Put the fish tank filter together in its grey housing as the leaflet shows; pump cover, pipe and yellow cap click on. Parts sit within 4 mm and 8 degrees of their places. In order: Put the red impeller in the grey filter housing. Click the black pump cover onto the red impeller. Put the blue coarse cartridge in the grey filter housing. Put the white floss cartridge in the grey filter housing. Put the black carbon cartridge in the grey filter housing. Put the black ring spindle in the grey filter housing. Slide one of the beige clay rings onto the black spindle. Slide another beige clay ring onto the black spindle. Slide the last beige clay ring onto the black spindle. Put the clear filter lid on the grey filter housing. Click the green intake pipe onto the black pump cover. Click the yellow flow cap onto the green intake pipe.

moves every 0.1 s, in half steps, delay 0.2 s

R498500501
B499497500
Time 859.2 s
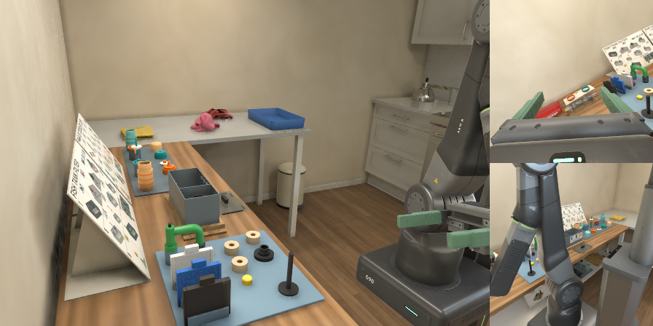C520 R569565363401507486489530595110e623485420

B497489500
B495477500
B493466500
B490456500
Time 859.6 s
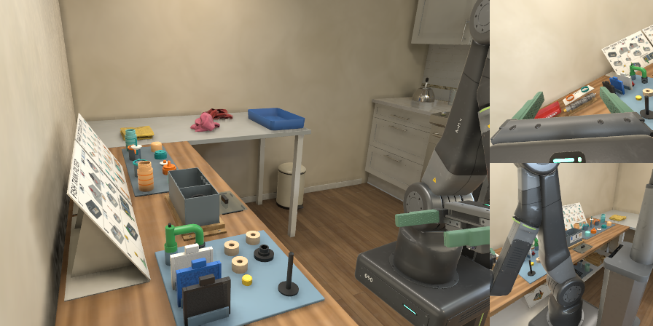C520 R569565366401507486489530595110e623485422

B488449500
B487443500
B486439500
B486437500
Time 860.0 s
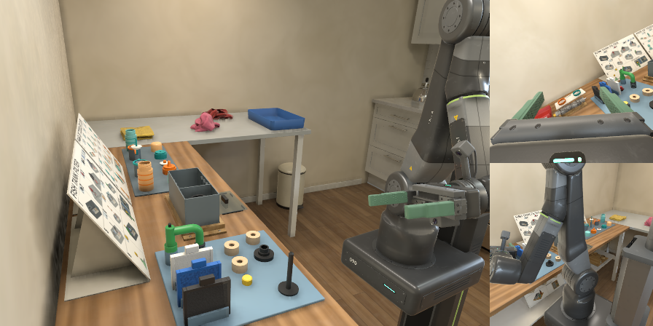C520 R563565386401507486489530595110e618485440

B486437500
B486439499
B487444499
B489450500
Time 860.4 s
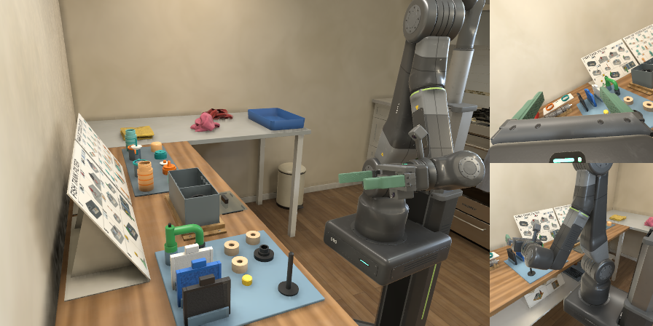C520 R556565414401507486489530595110e611485467

B491458500
B493468500
B495479500
B497490500
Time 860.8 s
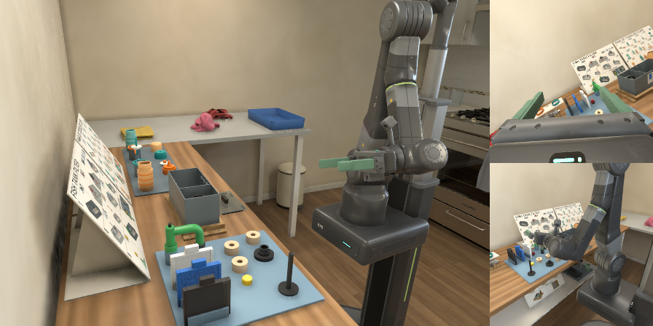C520 R550565435401507486489530595110e604485489

hold
hold
hold
hold
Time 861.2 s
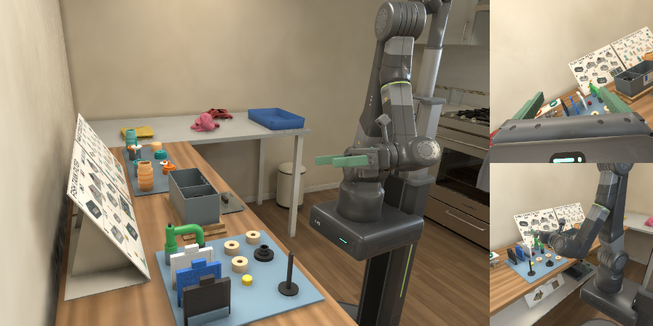C520 R549565438401507486489530595110e603485495

hold
R498504501
R498514501e500516500
R498528501e499530503
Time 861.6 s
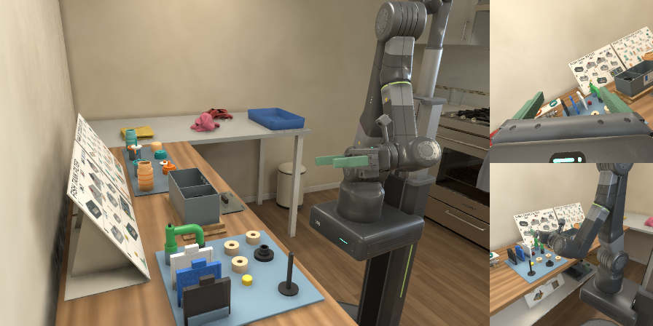C520 R549565438401507487489530595110e603485495

R499540503e500540500
R500550500e501542490
R500550500e501544490
R498546501e499542496
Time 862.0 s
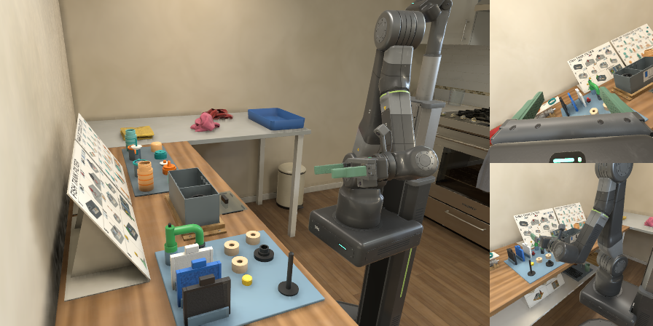C520 R549572438401507487489530595110e603491494

R499540503e500540500
R498540501e500540500
R498538501e499540503
R498538501e499540503
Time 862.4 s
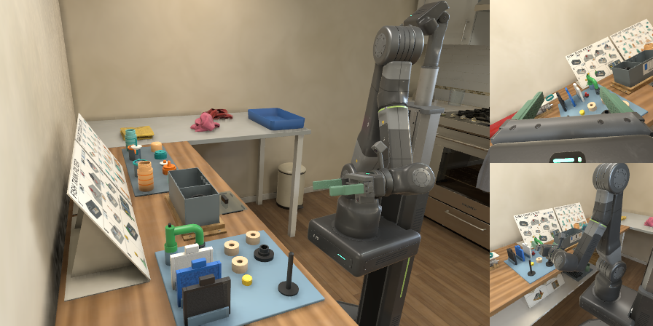C520 R549582438401507487489530595110e603500493

R501538502e501540504
R500540500e501542502
R498540501e500542500
R498540501e500540500
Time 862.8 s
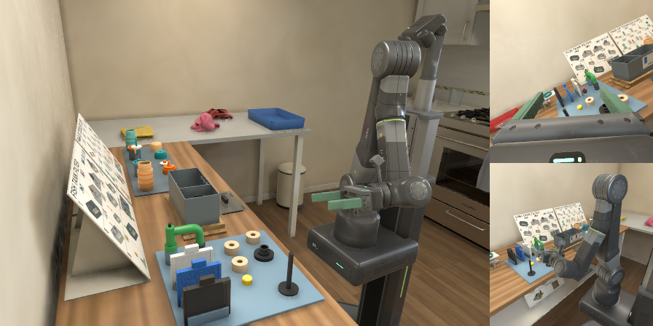C520 R549591438401507487489530595110e603509493

R499534503e500538507
R500524500e499534517
hold
hold
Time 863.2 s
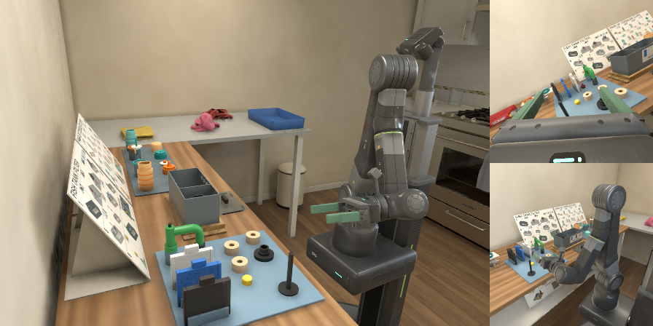C520 R549598438401507487489530595110e603518494

hold
hold
hold
R486502504501508497460
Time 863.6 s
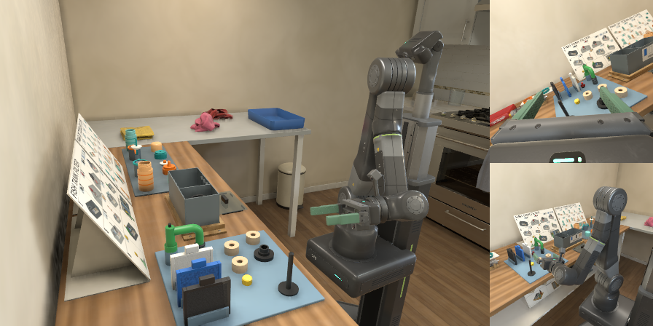C520 R549600438401507487489530595110e603520495

R471504510502518492460
R457504515503530486460
R446502520505538482500
R441498523504544478460
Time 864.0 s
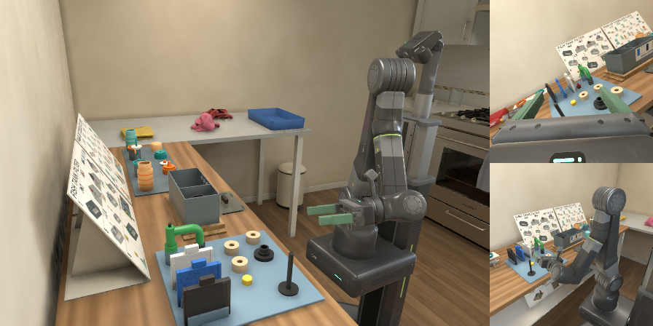C520 R545600439401511496499529596106e603520494

R440496526501546473464
R445492525500546468500
R447488526499544467500
R452488522495542465500
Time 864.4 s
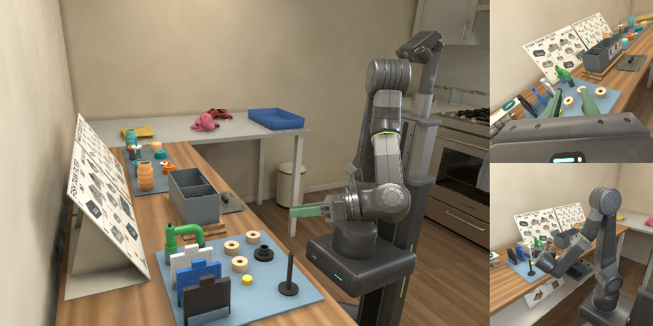C520 R532600444409529529536524590038e600521492

R456488517493540464500
R458486513489536462500
R461488510484534462500
R461490502480532463500
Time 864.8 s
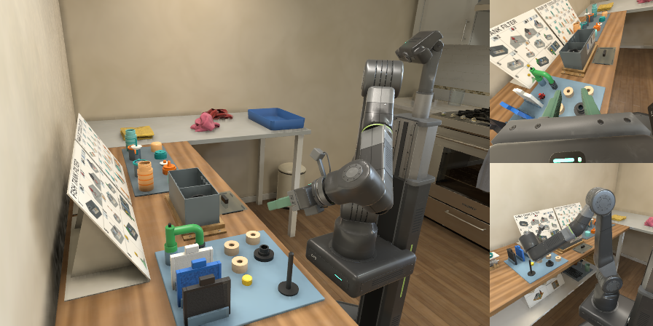C520 R522597448433553552567512574038e595521490

R461494495476530461500
R456498488472526461500
R454504482468524463500
R448512477465520466500
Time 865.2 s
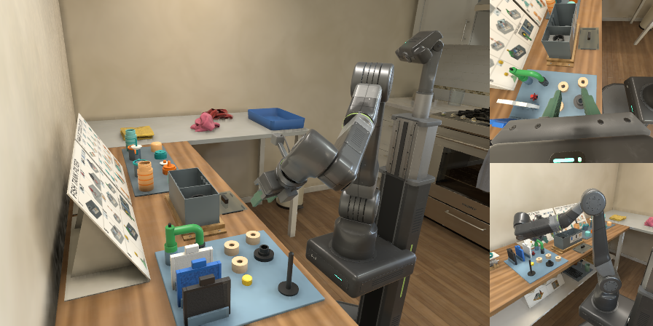C520 R514595448462574555583501556038e588523486

R442520471460518469500
R436530469456516474500
R430540467454512478500
R424552469452510482500
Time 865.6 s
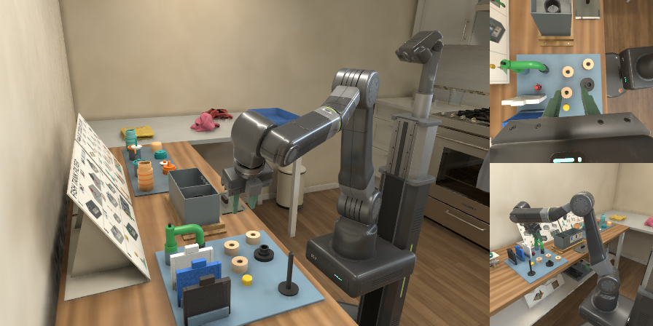C520 R502598443492593536590491543038e575527481

R422560470453508488500
R431560476459506493500
R444554485466504499500
R456544491474502501500
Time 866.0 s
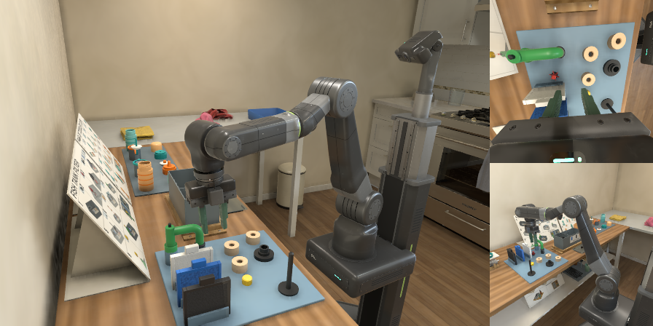C520 R484611435509600498592493539038e560533479

R468534495481500501500
R481524496488500501500
R492512498494500502500
R498504501
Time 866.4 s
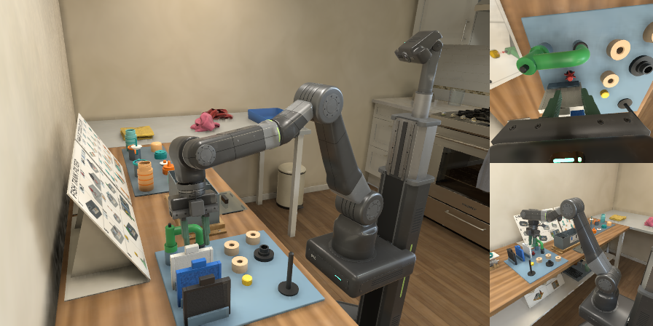C520 R474620432510598480592499539038e552537480

hold
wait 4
R503498501
hold
hold
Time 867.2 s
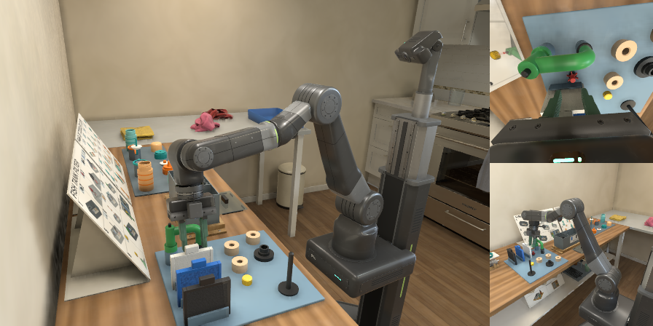C520 R474622432509597479592500539038e551538480

hold
R505516504
R506536506
R506552506
R505556504500502500500
R504542502
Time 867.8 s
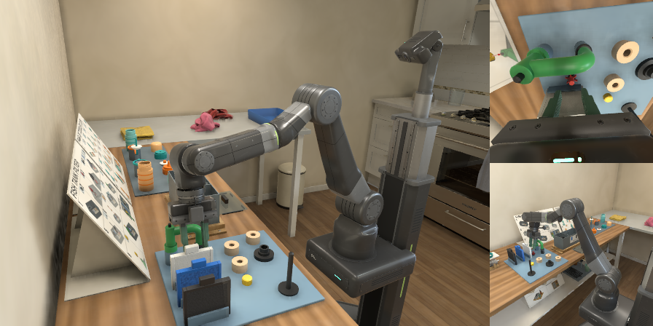C520 R474625433509597479592500539038e550538479

R504520502
R503504501
R501500502
R501500502500500500462
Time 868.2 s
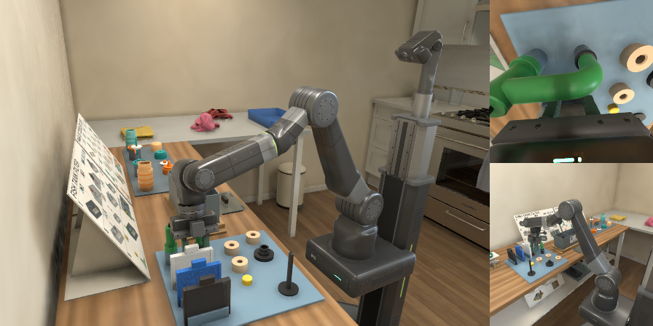C520 R475635433509597479593500538038e548539478

hold
hold
hold
hold
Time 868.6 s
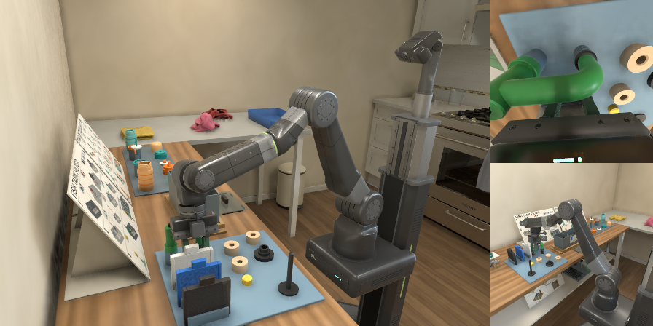C520 R475635433509597479593500538037e548540478

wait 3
R501482502
R501460502
R502432506
R500412514
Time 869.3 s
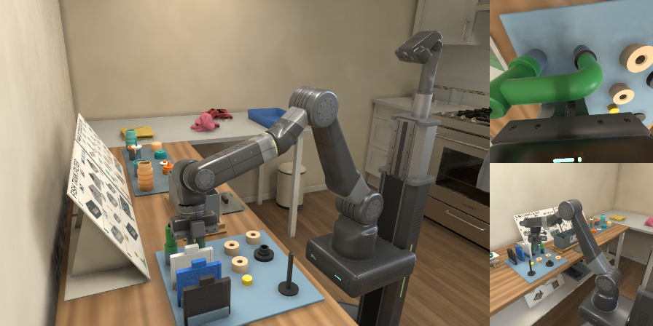C520 R475634433509597479593500538012e549539479

R498402530
R499408542
R498428547500508500500
R496450544500516500500
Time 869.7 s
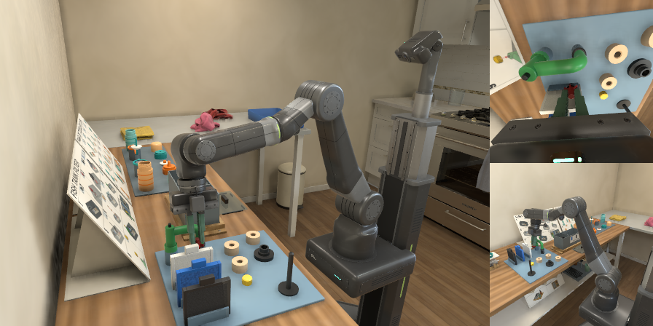C520 R475616437509597479593500538012e553535483

R497470536500526500500
R497480528500532500500
R499486527500534500500
R497486528500536500500
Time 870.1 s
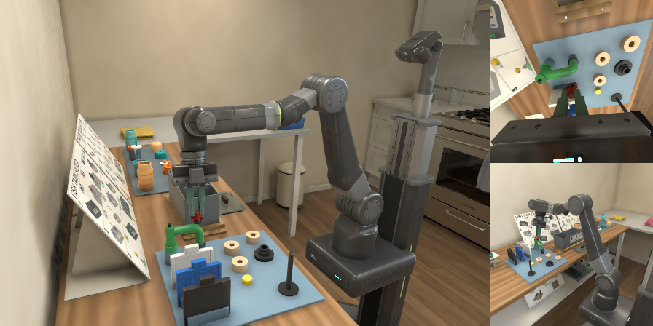C520 R474604446506597478596500527012e557531489

R497488531500536500500
R496490534500536500500
R497490538500536500500
R498492540500536500500
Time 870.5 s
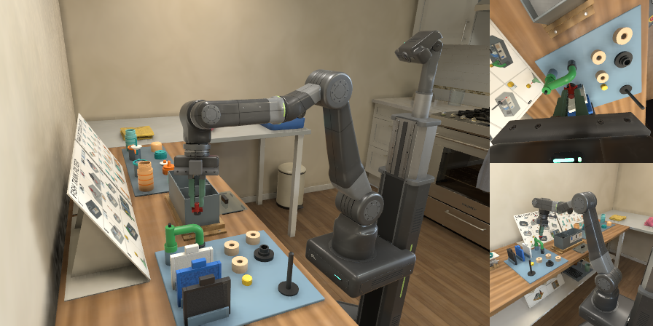C520 R473602452500597477600500500012e561529492

R497494543500536500500
R497496545500536500500
R496498548500534500500
R496498551500534500500
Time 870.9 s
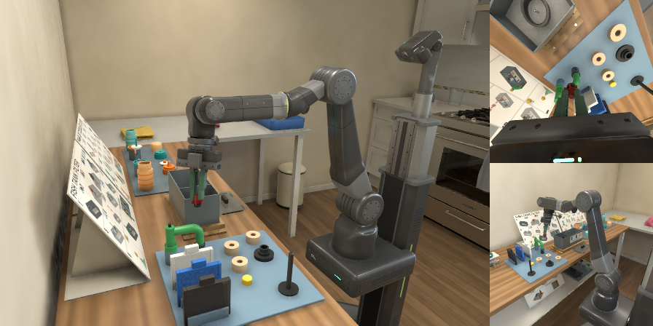C520 R472600459495597477597500476012e564527496

R495498549501536502500
R497498545503536501500
R497498543502536499500
R498500540500536500500
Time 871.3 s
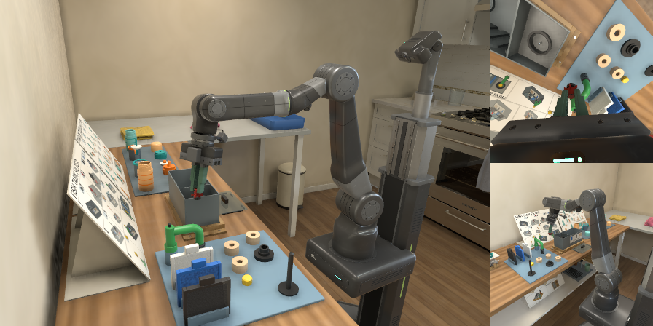C520 R470600470489597479587499451012e567525500

R497500536500534500500
R500500532500534500500
R500502529500536500500
R499502527501536502500
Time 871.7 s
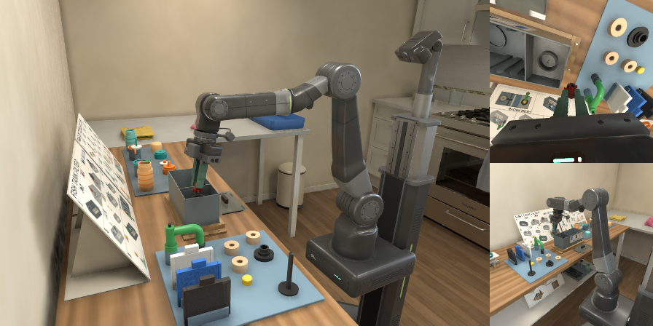C520 R469600480483597484568500427012e569524502

R499504534501532502500
R497508543500524500500
R497518550500514500500
R499528549
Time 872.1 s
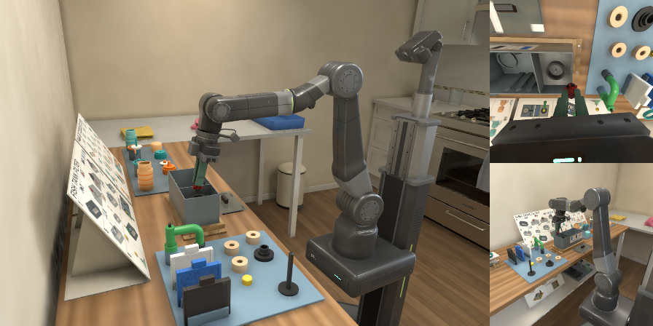C520 R469601487479597489546500411012e571524504

R500524532
R501516512
R501508502
hold
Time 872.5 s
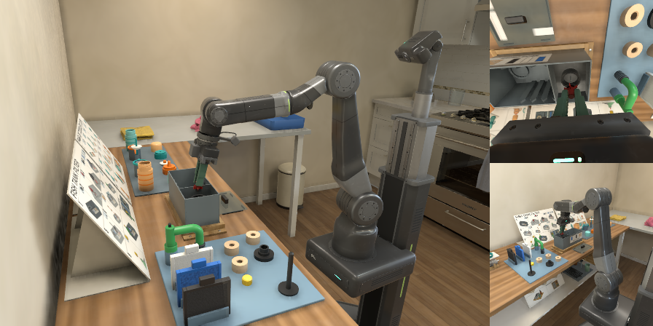C520 R468606496479597490541500409012e569524506

hold
hold
R503502498
R505506497
hold
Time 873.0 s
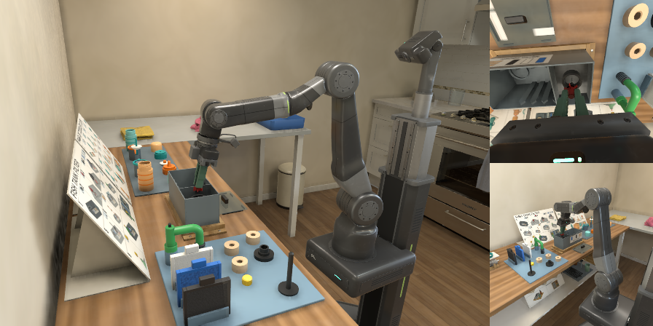C520 R468607496479597491541500409012e569524506

R503502501
hold
R503500501
hold
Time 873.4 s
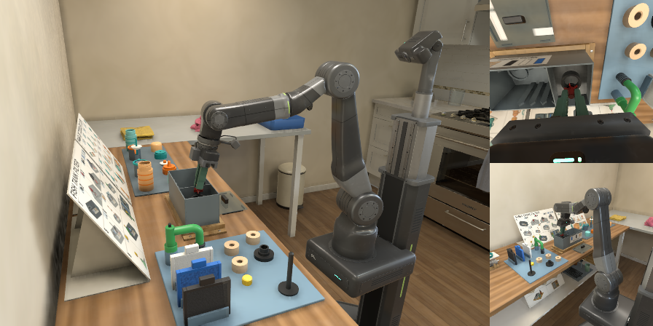C520 R468608496479597491541500409012e569524505

hold
R502506499
R502512499
R502518499
R503520501
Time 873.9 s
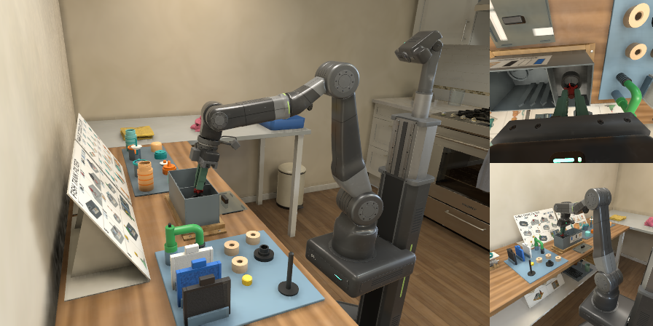C520 R468609496479597491541500409012e569524505

R503520501
R503518501
R502514499
R502510499
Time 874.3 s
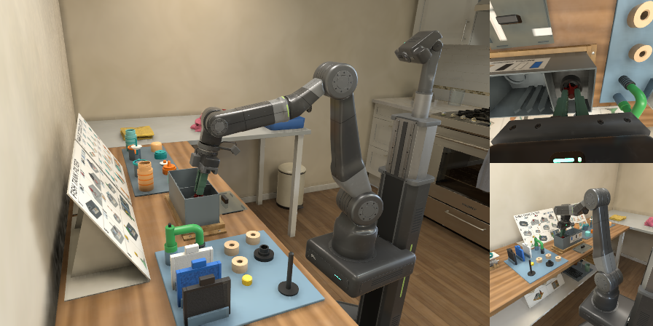C520 R468613496479597491541500409012e567525505

hold
hold
hold
hold
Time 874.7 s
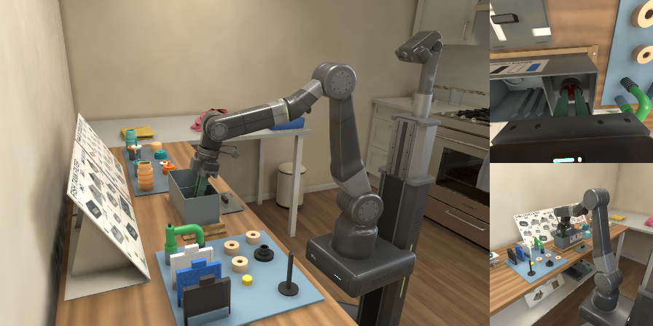C520 R468616496479597491541500409012e567525505

hold
hold
R503498501500500500512
hold
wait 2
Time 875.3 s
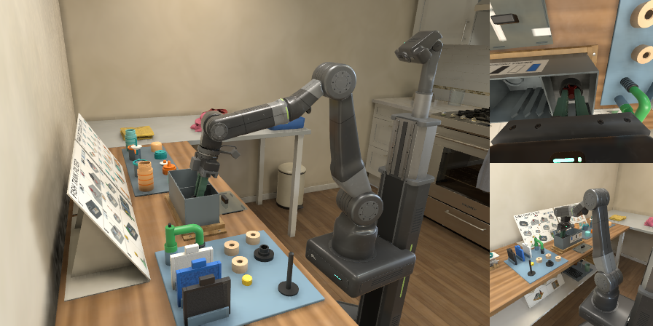C520 R468616496479597491541500409012e567525505

hold
hold
R502490499
R502476499
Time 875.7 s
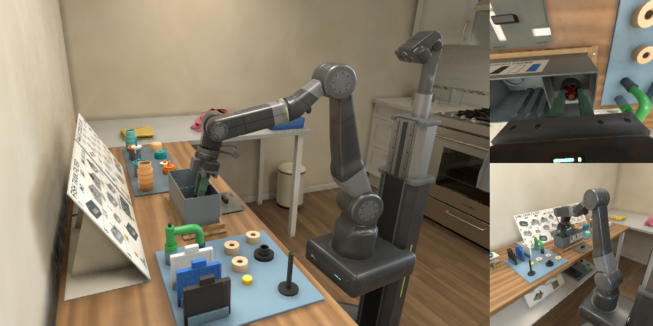C520 R468616496479597491541500409024e567525505

R513458491
R534444475
R556450458498496501528
R572476442496492505500
